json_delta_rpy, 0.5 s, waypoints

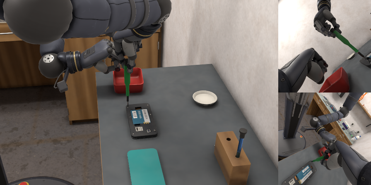R 420 -50 1020, 4 4 -100, -63 78 1, 1, tips 15 37 124, 15 62 125, 7 45 63, -10 43 56, -22 42 51. L 409 65 961, 83 26 -49, -51 2 -86, 0, tips 21 -44 81, 17 -48 124, 6 -44 74, -10 -40 66, -23 -38 60. Base. Camera 509 -868 1489, -6 83 -56, 100 7 -1

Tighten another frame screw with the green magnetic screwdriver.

{"right": {"position": {"x": -0.3, "y": -2.6, "z": -3.1}, "rotation": {"roll": -0.2, "pitch": 0.0, "yaw": -20.4}, "grip": 0.00, "thumb": {"thumb_x": 2.3, "thumb_y": 17.8, "thumb_z": -6.8}, "index": {"index_x": 3.1, "index_y": -17.7, "index_z": -6.1}, "middle": {"middle_x": 0.0, "middle_y": 0.1, "middle_z": 0.0}, "ring": {"ring_x": -0.2, "ring_y": -0.6, "ring_z": -0.4}, "little": {"little_x": 0.6, "little_y": -0.7, "little_z": 0.6}}, "left": {"position": {"x": 0.3, "y": -0.3, "z": -0.1}, "thumb": {"thumb_x": -0.1, "thumb_y": 0.1, "thumb_z": -0.1}, "index": {"index_x": -0.4, "index_y": 0.2, "index_z": 0.6}, "middle": {"middle_x": -0.1, "middle_y": -0.2, "middle_z": 0.7}, "ring": {"ring_x": 0.3, "ring_y": 0.1, "ring_z": -0.3}, "little": {"little_x": 0.0, "little_y": 0.0, "little_z": -0.1}}, "base": {"forward": 0.2, "left": -0.1, "turn_left": 0.0}}
